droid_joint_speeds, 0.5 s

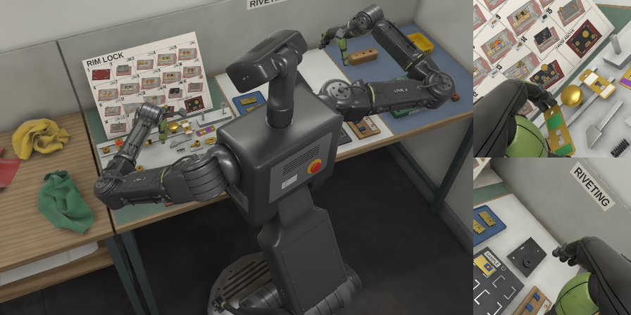R joints 107 117 -85 122 90 -73 6, 301 -490 1101, 1 1 -100, 100 -1 1, 96, tips 15 -12 123, 21 106 124, 4 106 125, -13 107 122, -28 104 102. L joints 54 34 -66 96 44 -60 29, 537 87 893, 1 -1 -100, -87 49 -2, 69, tips 14 -3 124, 24 -87 126, 6 -88 125, -10 -42 56, -22 -42 51. Torso joints 470. Base. Camera -610 576 2169, 53 -37 -76, -60 -80 -2

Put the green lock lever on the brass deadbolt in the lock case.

[0.00, 0.00, 0.00, -0.01, 0.00, 0.00, -0.01, 0.00, 0.000, 0.000, 0.000, 0.000, 0.000, 0.000, 0.000, 0.000, 0.000, 0.000, 0.000, 0.000, 0.000, 0.000, 0.000, -0.02, 0.41, -0.10, 0.36, 0.95, 0.20, -1.37, 0.44, 0.000, 0.000, 0.000, 0.000, 0.000, 0.000, 0.000, 0.000, 0.000, 0.000, 0.000, 0.000, 0.000, 0.000, 0.000, 0.000, 0.000, 0.000, 0.000]
